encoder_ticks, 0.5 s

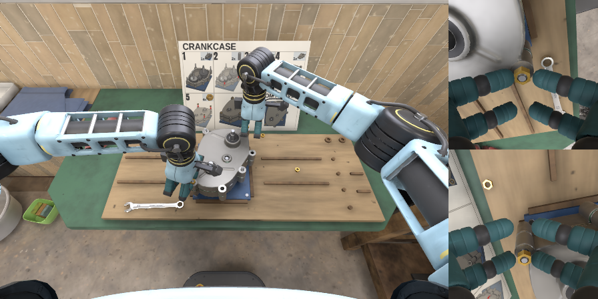R joints 73 16 -77 68 -111 95 61, 548 -88 105, -1 -7 -100, -98 20 0, 14, tips 19 -16 109, 19 15 109, -19 15 110, -19 -15 109. L joints 78 38 -93 121 -106 91 -113, 369 102 105, 2 8 -100, -96 29 0, 14, tips 19 15 109, 19 -15 109, -19 -13 108, -19 13 109. Torso joints 786. Base. Head 0 55. Camera 127 0 605, 57 0 -82, 0 -100 0
2875,2234,1173,2822,789,3124,2740,14,19,-16,109,19,15,109,-19,15,110,-19,-15,109,2931,2479,993,3420,845,3078,758,14,19,15,109,19,-15,109,-19,-13,108,-19,13,109,786,0,0,2048,2048,2675

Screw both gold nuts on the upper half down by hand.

2886,2235,1163,2820,794,3118,2622,18,19,-17,109,19,18,109,-19,17,109,-19,-17,109,2925,2478,1007,3422,856,3093,876,18,19,17,109,19,-18,109,-19,-17,109,-19,17,109,786,0,0,2048,2049,2674
